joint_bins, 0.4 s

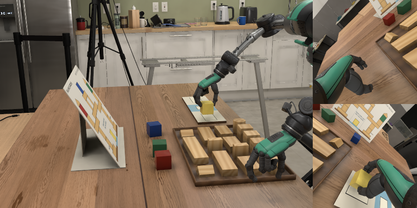R joints 74 81 -95 122 36 -48 64, 454 -303 88, 1 -2 -100, 100 -1 1, 46, tips 15 16 124, 24 77 125, 6 77 125, -10 43 56, -22 42 50. L joints 60 90 -83 113 48 -33 48, 446 397 76, 1 0 -100, -100 -1 -1, 56, tips 15 -11 124, 24 -82 125, 7 -82 125, -10 -40 66, -21 -39 60. Torso joints 257. Base. Camera 844 1370 580, -9 -96 -28, -99 10 -2

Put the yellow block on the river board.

128 128 128 128 128 127 128 83 128 128 128 128 128 128 128 128 128 128 128 128 128 128 128 128 128 128 127 129 129 127 148 128 128 128 128 128 128 128 128 128 128 128 128 128 128 128 128 119 52 129
